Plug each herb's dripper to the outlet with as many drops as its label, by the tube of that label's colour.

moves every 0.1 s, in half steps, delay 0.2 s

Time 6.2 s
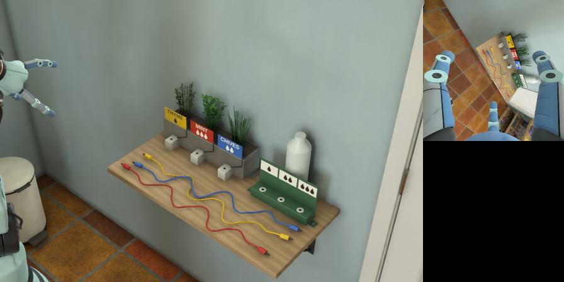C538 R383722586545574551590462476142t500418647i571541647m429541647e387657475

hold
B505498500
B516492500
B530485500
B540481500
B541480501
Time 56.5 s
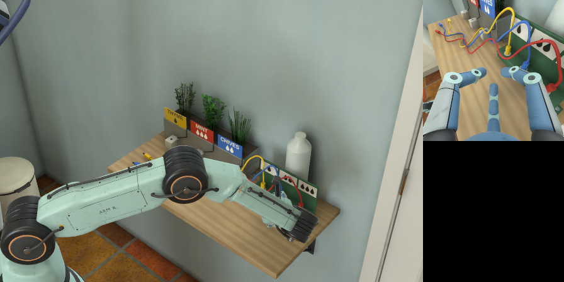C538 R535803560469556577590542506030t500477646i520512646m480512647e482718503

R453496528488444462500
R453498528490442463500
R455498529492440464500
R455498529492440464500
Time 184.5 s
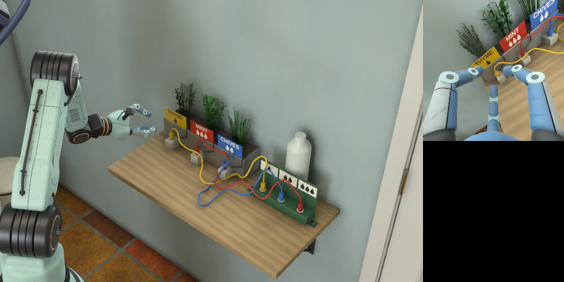C538 R449786634577536553501583444040t500472646i524514646m476514647e405688556

done
